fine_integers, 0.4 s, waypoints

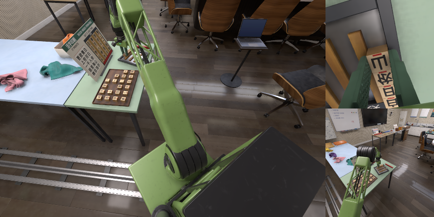R 1026 -161 24, 0 0 -100, 87 49 0, 27. Base. Camera -1 154 669, 47 -33 -82, -57 -82 0
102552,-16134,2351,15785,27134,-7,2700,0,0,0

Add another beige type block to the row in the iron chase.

102665,-16275,2191,15780,27127,-1,2120,5,2,0
